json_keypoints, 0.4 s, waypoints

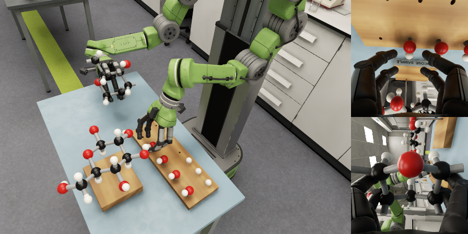R 503 -45 151, 20 98 4, 5 3 -100, 93, tips 17 -55 146, 18 53 145, -18 54 145, -18 -48 146. L 505 171 75, 42 -1 -91, 0 100 0, 44, tips 19 30 147, 18 -30 146, -18 -30 146, -18 30 146. Base. Camera 781 573 716, -47 -50 -73, -78 62 8
{"right": {"points": [478.7, -162.3, 146.0, 500.3, -46.7, 207.1, 506.0, -43.2, 94.6], "thumb": [17.5, -55.2, 146.5], "index": [18.4, 53.4, 145.1], "middle": [-18.4, 54.1, 144.9], "ring": [-18.4, -48.5, 145.7]}, "left": {"points": [454.7, 171.9, 184.2, 505.1, 203.4, 75.2, 504.9, 139.1, 75.4], "thumb": [18.6, 30.2, 146.5], "index": [18.4, -30.1, 146.5], "middle": [-18.4, -29.7, 146.3], "ring": [-18.4, 30.3, 146.2]}, "base": [0.0, 0.0, 0.000]}

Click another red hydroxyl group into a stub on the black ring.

{"right": {"points": [478.6, -162.4, 147.4, 501.1, -46.0, 199.4, 505.2, -43.9, 102.3], "thumb": [18.5, -22.1, 144.6], "index": [17.4, 3.1, 138.1], "middle": [-20.4, 3.4, 138.1], "ring": [-19.4, -3.1, 138.4]}, "left": {"points": [454.3, 171.7, 165.4, 505.0, 188.6, 56.5, 505.0, 152.7, 56.8], "thumb": [18.6, 16.6, 146.6], "index": [18.4, -17.4, 146.6], "middle": [-18.4, -17.1, 146.4], "ring": [-18.4, 13.2, 146.2]}, "base": [-0.4, 0.2, 0.000]}
